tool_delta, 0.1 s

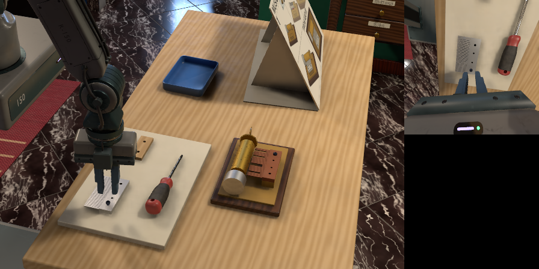R -152 830 974, 0 100 0, 100 0 -3, 16. Base. Camera 898, 2 58 81, 100 -4 0

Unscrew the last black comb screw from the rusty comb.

R510520476500500533500 B500500500
